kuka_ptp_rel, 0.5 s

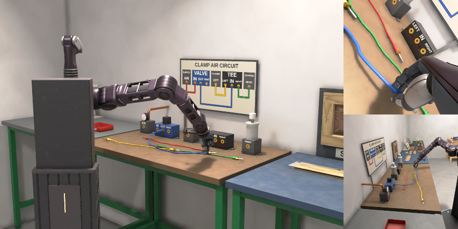R joints 62 125 -111 92 -16 12 104, 151 -633 38, 2 -14 -99, 94 -33 6, 7, tips 12 27 104, 20 46 106, 5 48 105, -8 33 52, -18 33 47. Torso joints 689. Base. Camera -1815 -410 549, 99 -3 -16, -3 -100 0

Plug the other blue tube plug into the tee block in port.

PTP_REL {A1 4.31, A2 6.22, A3 -0.44, A4 10.44, A5 -4.21, A6 -14.22, A7 -6.19}
GRIP(0.0)
SET_thumb({thumb_x 0.1, thumb_y 1.3, thumb_z -1.0})
SET_index({index_x 0.1, index_y -1.0, index_z -1.1})
SET_ring({ring_x 0.1, ring_y -0.2, ring_z -2.1})
SET_little({little_x 0.2, little_y 0.0, little_z -1.4})
